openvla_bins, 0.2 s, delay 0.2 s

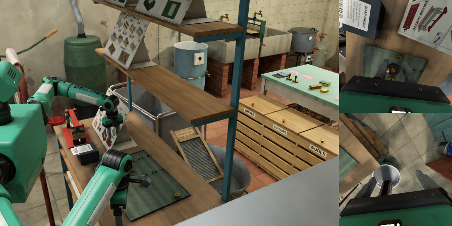R -160 337 1067, 0 90 44, 5 44 -90, 110. L -323 130 1861, -1 90 43, 80 -25 54, 40. Base. Camera 1957, 0 -90 -44

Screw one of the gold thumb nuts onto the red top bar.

128 128 128 128 128 128 255 137 150 135 128 138 133 93 128 128 128
